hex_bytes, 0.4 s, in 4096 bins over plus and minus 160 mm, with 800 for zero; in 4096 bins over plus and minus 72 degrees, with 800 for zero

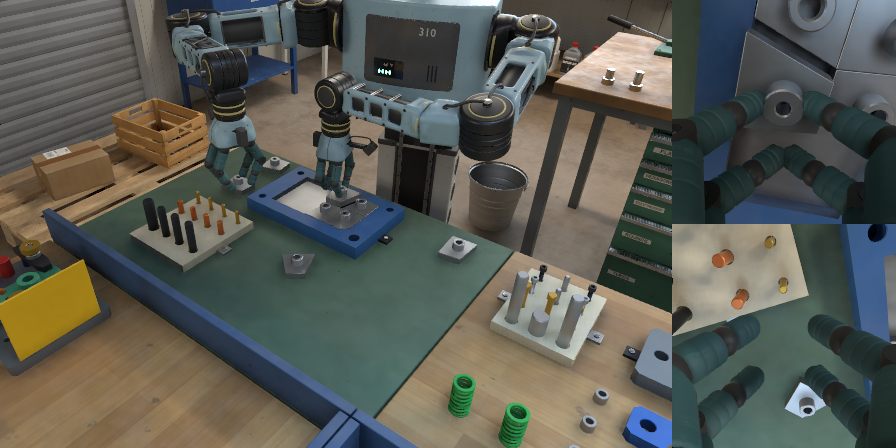R -193 554 948, 0 100 0, 82 0 58, 27, tips 19 -22 131, 19 22 131, -19 22 131, -19 -21 131. L 1 629 1045, -1 100 2, -39 1 -92, 17, tips 19 16 131, 19 -17 131, -19 -6 127, -19 6 127. Base. Camera 1570, 0 57 82, 100 -1 0

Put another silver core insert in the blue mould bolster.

800800800800800800C1F800800800800800800800800800800800800804817829800800800FA6800800800800800800800800800800800800800800800
